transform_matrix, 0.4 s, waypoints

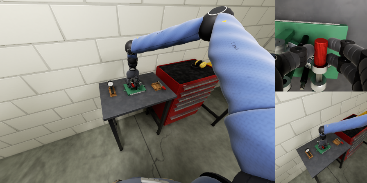R 844 -27 1003, 10 2 -99, -28 96 -1, 19, tips 0 -22 176, 15 19 178, -15 19 179. Camera 141 -12 1541, 74 -6 -66, -9 -100 0
matrix: -0.954 -0.285 0.099 0.844 -0.284 0.959 0.022 -0.027 -0.101 -0.007 -0.995 1.003; gripper: 0.019; thumb: 0.000 -0.022 0.176; index: 0.015 0.019 0.178; middle: -0.015 0.019 0.179

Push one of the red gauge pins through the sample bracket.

matrix: -0.953 -0.284 0.101 0.845 -0.283 0.959 0.022 -0.027 -0.103 -0.007 -0.995 1.002; gripper: 0.024; thumb: 0.000 -0.024 0.176; index: 0.015 0.023 0.177; middle: -0.015 0.023 0.178
